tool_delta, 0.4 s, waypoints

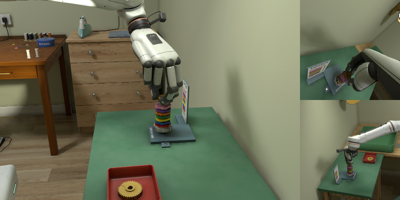R 34 321 798, 0 100 1, 58 0 -81, 15, tips 10 49 175, 34 87 177, 9 84 176, -15 61 80, -31 59 72. Base. Camera 454, 0 39 92, 100 1 0

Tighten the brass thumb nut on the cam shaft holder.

R501500499500499510485t522526492i497488496m499490496r500501500l501500501 B500500500
